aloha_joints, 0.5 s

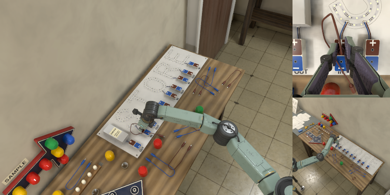R joints 16 93 -77 55 -103 84 21, 960 147 854, 33 8 -94, 28 -96 1, 14. Torso joints 567. Base. Camera 281 558 2102, 52 -36 -78, -65 -76 -8
[0.279, 1.625, -1.350, 0.954, -1.797, 1.464, 0.374, 0.12, 0.567, 0.000, 0.000, 0.000]

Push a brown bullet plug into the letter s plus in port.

[0.275, 1.635, -1.344, 0.943, -1.786, 1.477, 0.368, 0.14, 0.568, 0.000, 0.000, 0.000]
